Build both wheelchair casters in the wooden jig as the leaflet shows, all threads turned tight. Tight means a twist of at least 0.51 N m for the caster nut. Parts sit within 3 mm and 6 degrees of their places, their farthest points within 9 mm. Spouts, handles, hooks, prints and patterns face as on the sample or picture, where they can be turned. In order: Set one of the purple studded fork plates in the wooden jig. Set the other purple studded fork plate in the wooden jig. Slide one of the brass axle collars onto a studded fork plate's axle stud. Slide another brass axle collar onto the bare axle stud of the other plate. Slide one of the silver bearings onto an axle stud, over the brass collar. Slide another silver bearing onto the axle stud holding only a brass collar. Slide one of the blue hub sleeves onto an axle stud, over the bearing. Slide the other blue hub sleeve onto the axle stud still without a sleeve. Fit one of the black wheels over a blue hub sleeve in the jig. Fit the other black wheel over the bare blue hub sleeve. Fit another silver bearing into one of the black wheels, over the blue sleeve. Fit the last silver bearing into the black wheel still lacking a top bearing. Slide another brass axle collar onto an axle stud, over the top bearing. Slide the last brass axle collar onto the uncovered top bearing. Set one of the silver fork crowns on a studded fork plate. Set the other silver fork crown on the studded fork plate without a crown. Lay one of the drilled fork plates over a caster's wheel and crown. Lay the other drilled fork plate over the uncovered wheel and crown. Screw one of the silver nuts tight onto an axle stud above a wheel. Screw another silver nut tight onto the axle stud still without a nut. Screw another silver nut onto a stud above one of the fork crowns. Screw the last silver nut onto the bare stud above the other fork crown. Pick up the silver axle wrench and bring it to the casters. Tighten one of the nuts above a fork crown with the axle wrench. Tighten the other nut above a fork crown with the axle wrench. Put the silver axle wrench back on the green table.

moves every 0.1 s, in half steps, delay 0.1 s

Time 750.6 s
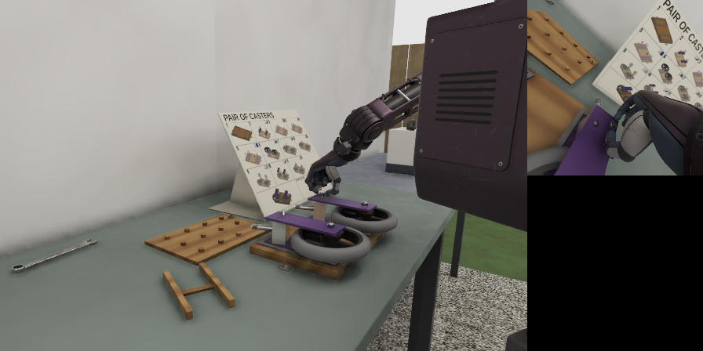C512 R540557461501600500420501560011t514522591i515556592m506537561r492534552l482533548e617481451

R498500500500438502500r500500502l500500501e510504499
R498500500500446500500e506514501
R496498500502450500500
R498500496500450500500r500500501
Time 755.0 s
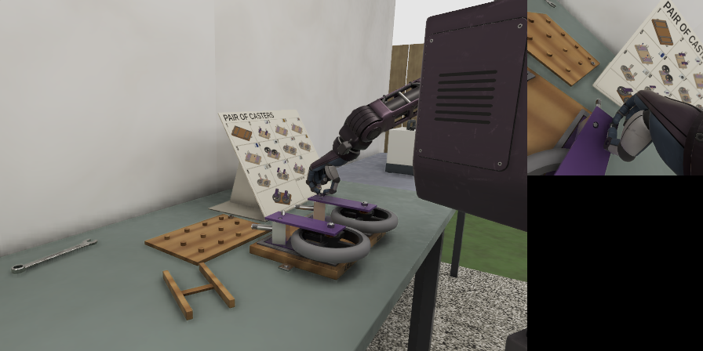C512 R540557462500600500437500578003t515527590i515548592m505538554r492536548l482535544e616485452

R504500496500616500500i502491495r500501499e399478497
R501500494500616498500m500500499e378450485
R501500494502618498500l500501500e369440470
R501500494502592498500e401454469
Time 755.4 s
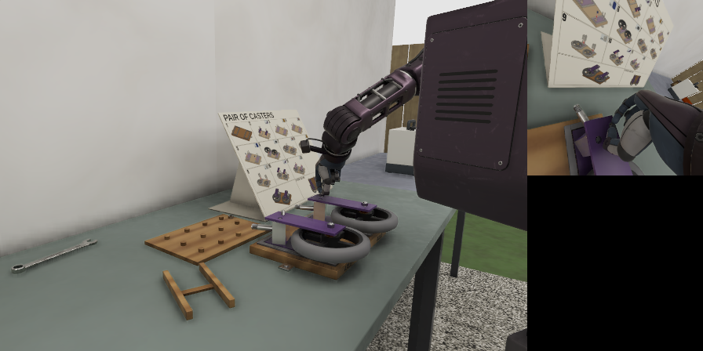C512 R540557461500600500504500600003t515527590i516547592m506538553r492536547l482535543e600481451

R502500496502550498500
hold
hold
Rt500505499i500494497e491490495
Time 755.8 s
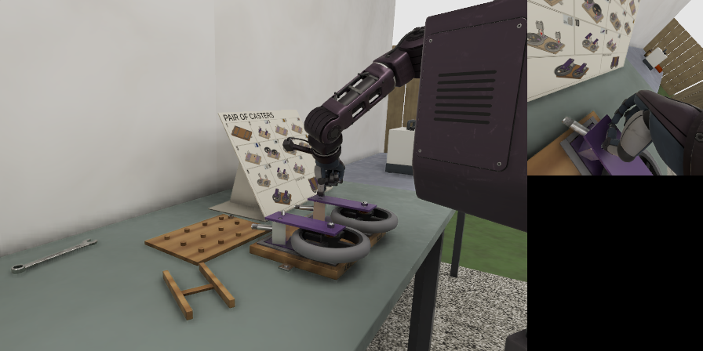C512 R540557461500600501535499594003t515526590i517547592m506538553r492537547l481535543e587475447

R500498496t500502499i500498499
Rt500499500i500501500
R500498498500494500500t500496500i500503500
R500498500500456500500t500494501i500506500e526484504
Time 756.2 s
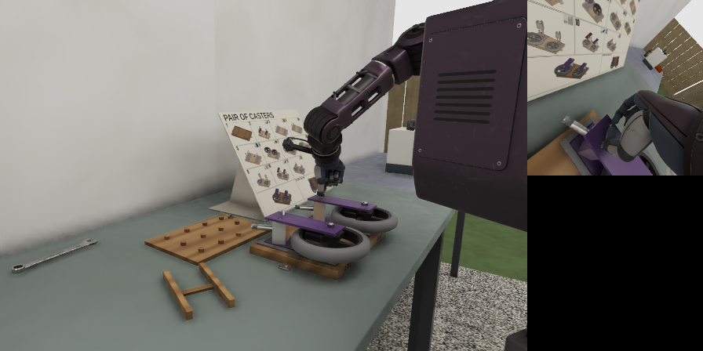C512 R540557461501600501535499594004t515526590i516547592m506538553r492537547l481535543e586474446

R498498500500412500500t499497500i499509500m500499504r500498503l501498502
R498500498498388500500i499506500m500499506r500499503l500499502e592502520
R498500496498384500500t500501500m500498506r500499504l500499504e621538527
R498500498500386500500t500501500m500500505l500499502e631564524
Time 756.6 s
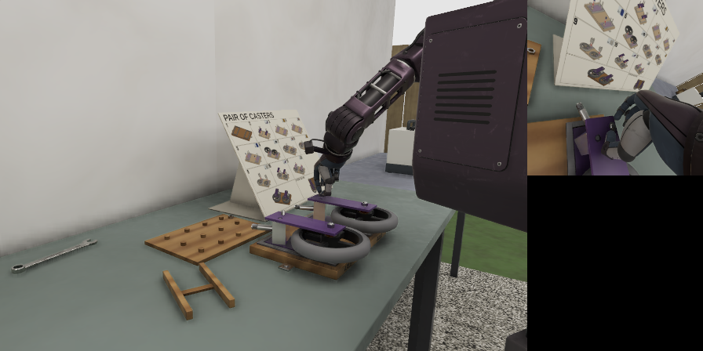C512 R540557461501600500474500597011t514522590i515556592m506536557r492535550l482534545e597472448

R498498500500388502500m500500504l501498503e607548510
R496498500500398502500r500500502l501499503e576528501
R496498498500414502500l501500503e544514498
R496500498500428500500l500500502e522504498
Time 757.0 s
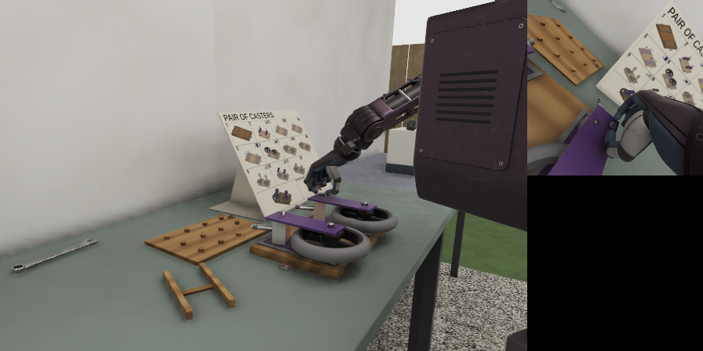C512 R540557461501600500412501547010t514523590i515556592m506536562r492535553l482533549e619481451

R498500500500438500500r500500501e508502499
R496498500500446502500e504510502
R496498498502450502500r500499501
R498500496502450500500
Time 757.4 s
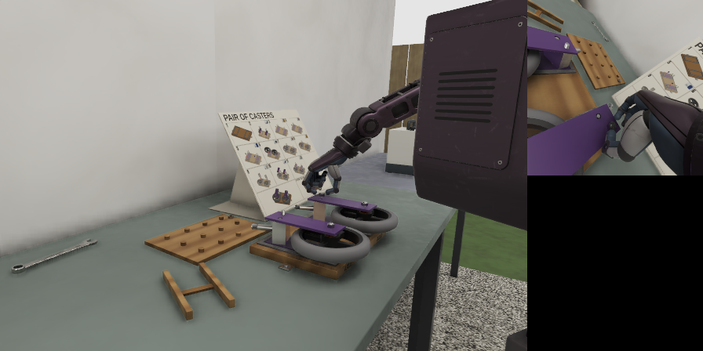C512 R539557461500600500401500513010t514523590i515556592m506536562r492535554l482532550e620482451

R500500496500446498500
R498500496500438500500r500499501
R497500494500428500500
R497500494500412500500
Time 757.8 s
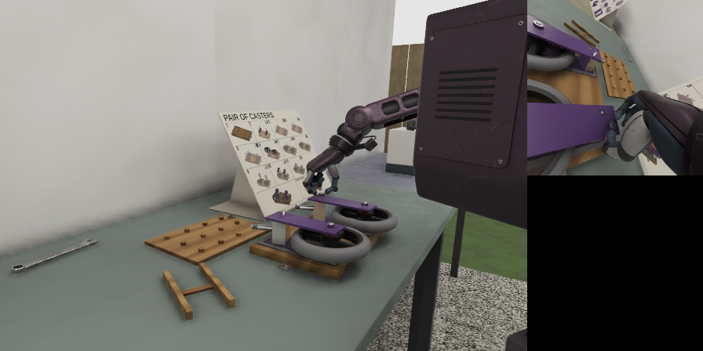C512 R539557461500600501404501473010t514523590i515556592m506536562r492534555l482532550e621491451

R497500494500398500500e432532504
R497500494500388500500
R497498494500392500500e397500497
R499498494500430500500
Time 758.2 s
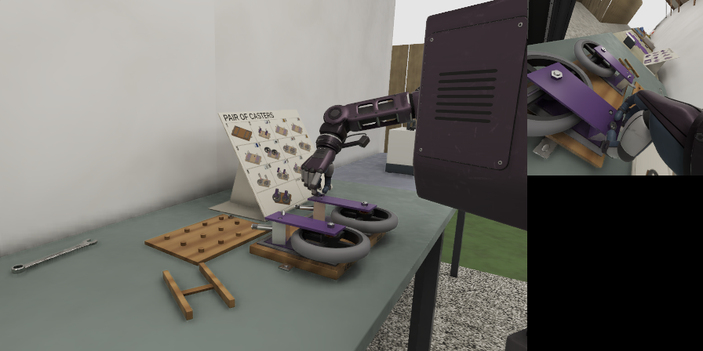C512 R539558460500600500453499412010t514523590i515556592m506536562r492533555l482532550e603499452

hold
R502498498502494498500
hold
hold
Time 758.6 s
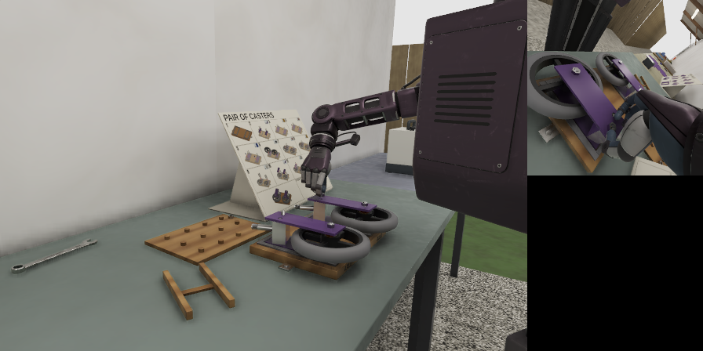C512 R539557460500600500465500406010t514523590i515556592m506536562r492533555l482532550e600498452

R500500498t500505500i500494500e498488500
hold
hold
R500502498i501494500
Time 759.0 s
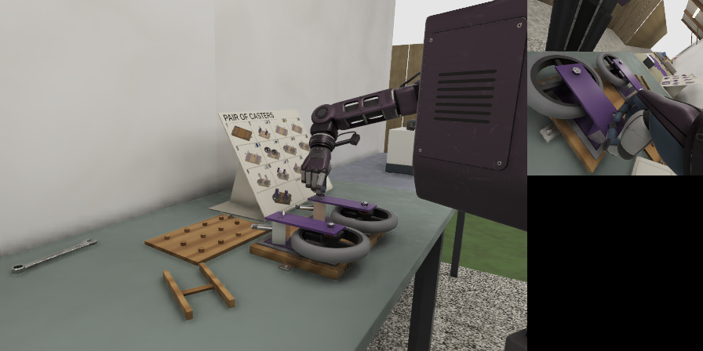C512 R539557460500600500465500406004t514527591i515551592m506536562r492533555l482532550e599496452

Rt500497500i501494500
Ri500498499
Rt500500499i500498498
R500500500502508500500t501504498i501496496m500500498r500500498l501501498
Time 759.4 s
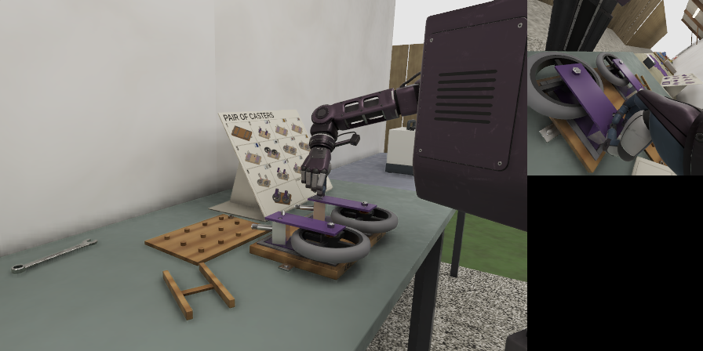C512 R539557460500600500465500406004t514525590i515548592m506536562r492533555l482532550e599496452

R498500500502546500500t501505498m500500497
R498498500502588500500t500506498i501493497r500500497e577482507
R500498502500608502500t500506498i501493497m500500497l500500498
R502498502500608502500m500500497r500500498l500500498e574454497
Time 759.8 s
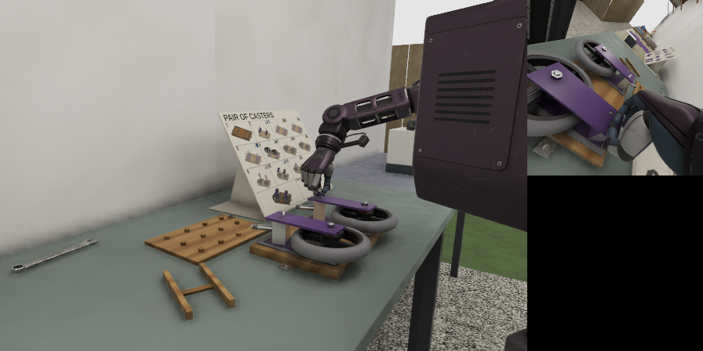C512 R539558461501600501431502428003t515526590i515548592m506536559r492533553l483533548e607495452

R500500500500596502500r500500498
R500500500500582502500m500500497r500500498l500500498
R502500500500568502500r500500498
R502500500500556500500e485434489
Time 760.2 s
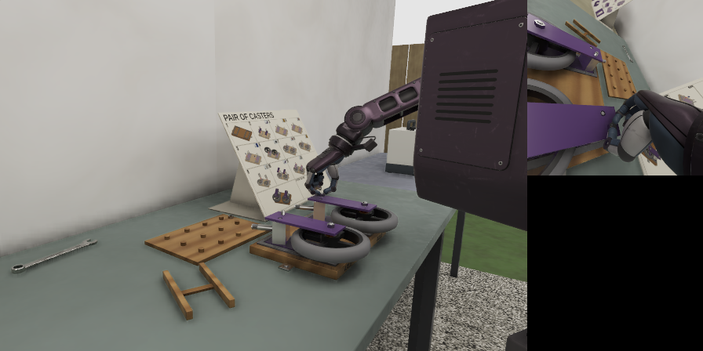C512 R539557461501600501401501484003t515527590i516548592m506536556r492533551l482533545e618484451

R500500498500544500500m500501498r500501498l500501498e473440488
R500500498500534500500e463444487
R502500498498528500500e469458489
R501502494498532500500e504500500
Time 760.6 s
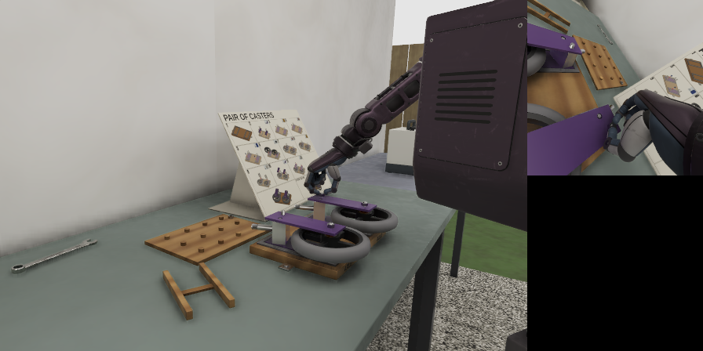C512 R539557461501600501401500514003t515527590i516548592m506537554r492534548l482534544e612472449

R502502496498544500500i501492495m500501499r499501499l500501499e549558514
R502500500500560500500e558588517
R504500502502574500500
R504500502502588500500
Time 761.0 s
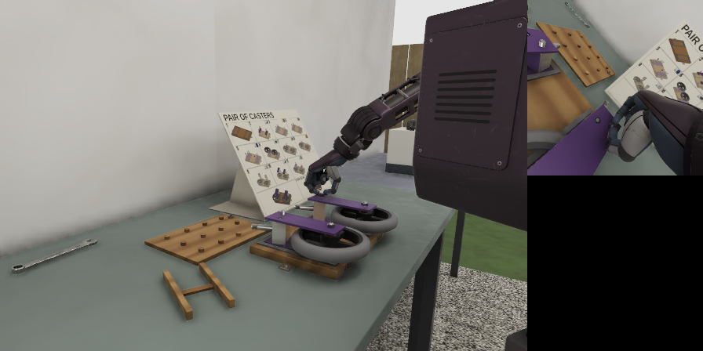C512 R539557461501600500411501546003t514527589i515548592m506538553r491535548l482535543e618479450

R502500500502602500500r500501499e463530507
R502500498502612500500e432512506
R502500496502616500500e399478497
R501500494500616500500e382452484
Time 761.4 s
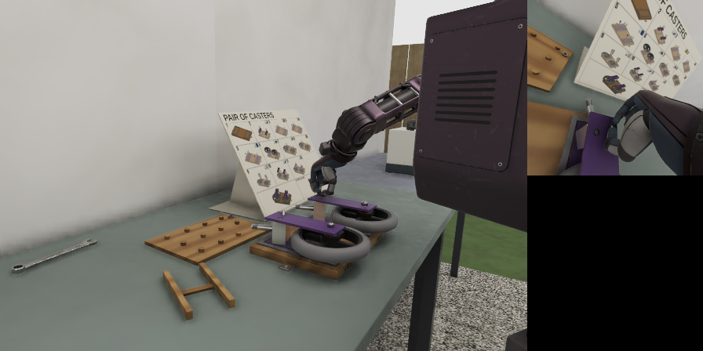C512 R540557461500600500464500593004t514527590i515548592m506538553r491536547l482535542e612486452

R501500494502616500500e373442469
R501500494502594500500e399452467
R502498496502550498500
hold
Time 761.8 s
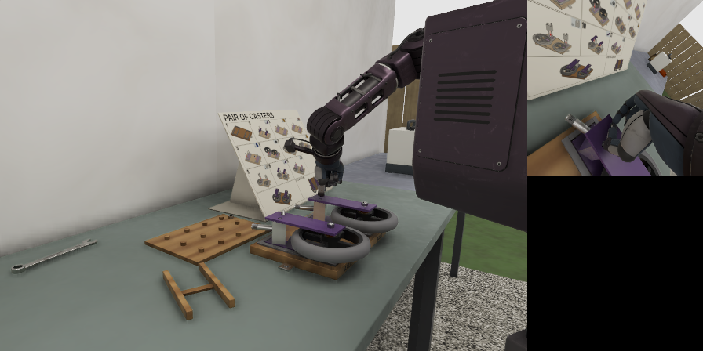C512 R540557461500600501533499594004t514527590i515548592m506538553r491536547l482535542e589476447

hold
hold
Rt500503499i501496498e494494497
Rt499500500i500500501
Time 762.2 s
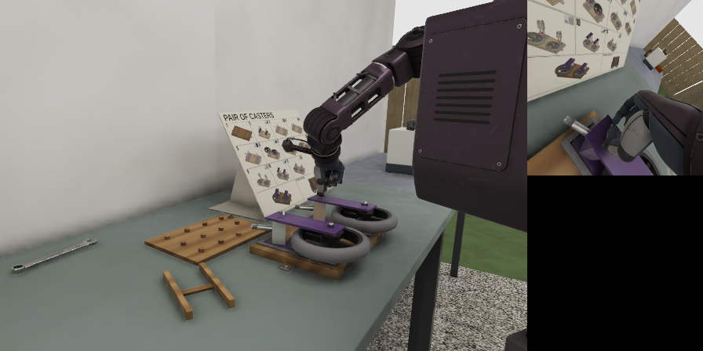C512 R540557461501600501535499594004t515526590i515547592m506538553r491536547l482535542e587475446

R500498496t500498500i500502500
R500498498500494500500t500495500i500505500
R500498500500456500500i499509499m500499502r500500501l500500501e526484504
R498500500500412500500t500498500m500499505r500498505l500498504
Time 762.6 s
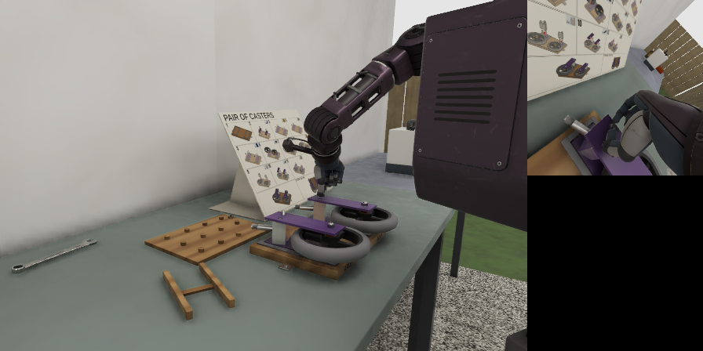C512 R540557461501600501530499595008t514523590i515551592m506538553r491536547l482535542e586474446

R498500498498388500500i499504500r500499504l500499503e590500520
R498500496498386500500m500500505r500498504l501498505e619538527
R498498498500384500500m500500505r500500504l500500503e631562524
R498498502500388500500e605548511
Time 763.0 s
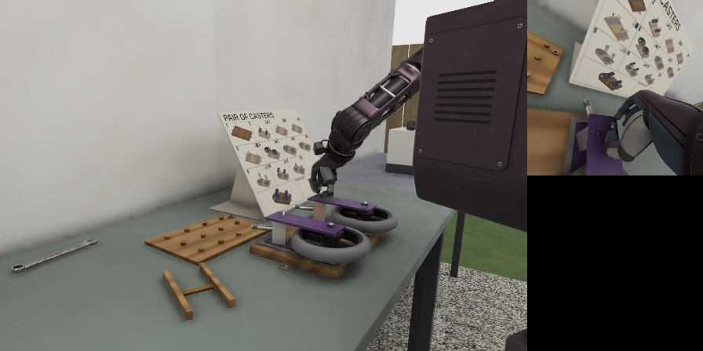C512 R540557461501600500447501585011t514522590i514556592m506537559r492534552l482533548e609478451

R498498500500400502500m500499503l500500501e576528501
R496500498500412502500r500500502l501500501e544512498
R496500498500428502500e522504498
R496498500500438500500e510504499
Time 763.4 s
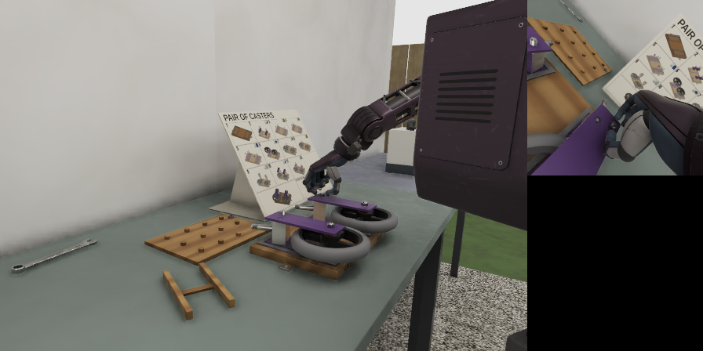C512 R540558461501600500409501541011t514523590i514556592m506536562r492534555l482533549e619481451

R498498500500446500500l500500501e506512501
R498498498500450500500
R498500496500450500500l500499501
R498500496500446500500
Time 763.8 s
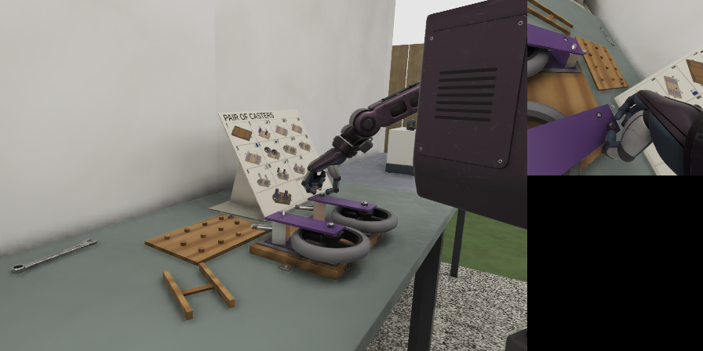C512 R539557461501600500400501505011t514523590i514556592m506536562r492534556l482533550e620483451

R498500496500438500500
R499500494500428500500
R497500494500412500500
R497500494500398500500e432534504
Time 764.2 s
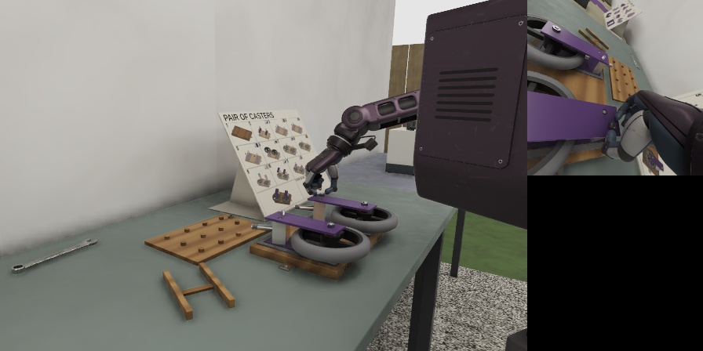C512 R539558461501600500409501459011t514523590i514556592m506536562r492534556l482533550e620494452

R497500494500388500500e412516500
R499498494500392500500e399496497
R499498494500430500500
hold
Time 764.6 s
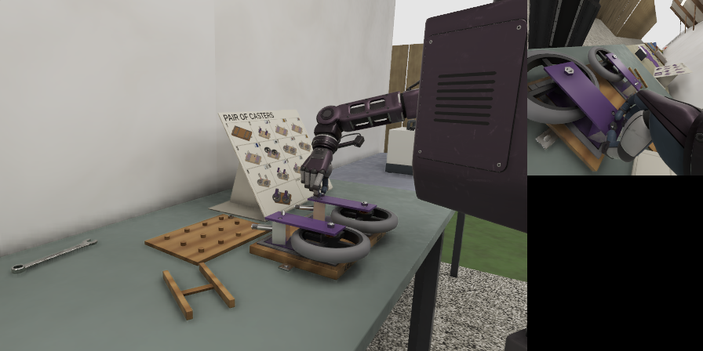C512 R539558460500600500459500409011t514523590i514556592m506536562r492534556l482533550e603498452

R502500498502494498500
hold
hold
R500498498t500504501i501495500
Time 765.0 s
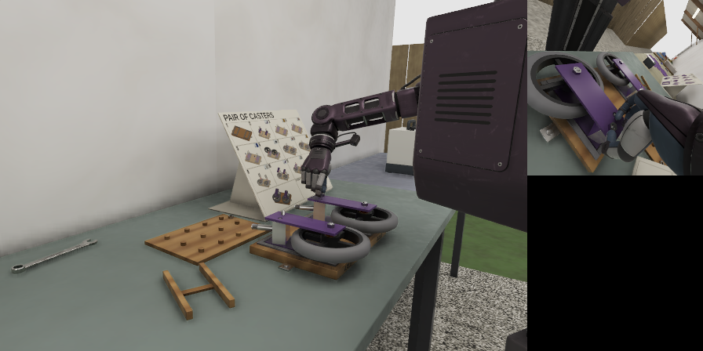C512 R539558460500600500465500406011t514523590i514556592m506536562r492534556l482533550e599498452

R500496500e498490500
Ri500495500e496490500
Rt500503500i500495500
R500500496i500495500
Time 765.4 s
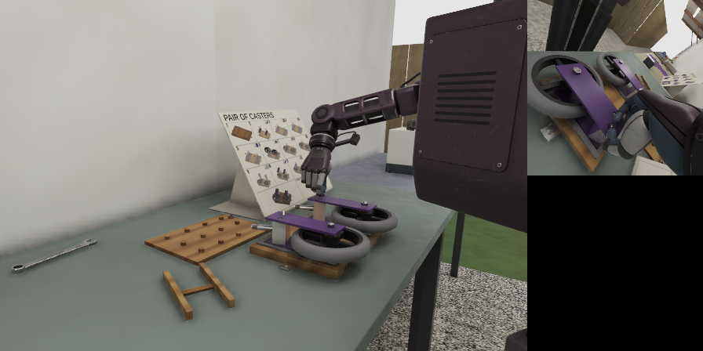C512 R539557461501600500465501406005t514526591i515551592m506536562r492534556l482533550e599497452

Rt500497500i501495500
R500500498t500498499i500499499
R500500500500508500500t501502498i501497497m500500499r500500499l500500499
R498500500500546500500i501497497m500500498r500500497l501500498
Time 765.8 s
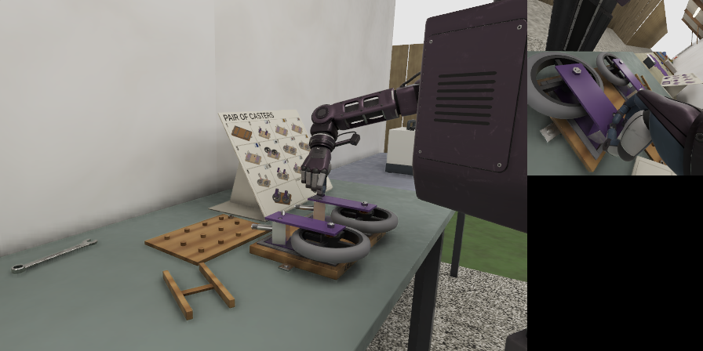C512 R539557460501600500463501407004t514526590i515548592m506536562r492534555l482533550e599497452

R498500500502588500500t501504499i501495498m500500497e581478507
R502500502502608502500t500504499l501500498
R502500500500608502500t500505498i501494497m500500497r500500498l500500498e578458497
R502500500500596502500t500506498i501493497m500500497r500500498
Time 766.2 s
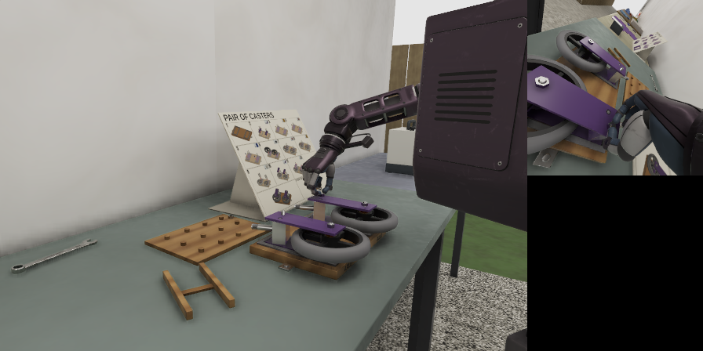C512 R539557461501600501418501442002t515527590i516548592m506536559r492534553l483533548e611493452

R502500500500582502500r500500498l500500498
R502500498500568502500m500500497r500500498l501501498
R500500498500556500500i501493496r500500498e483432489
R500500498500544500500m500500497r500500498l500501498e473438488
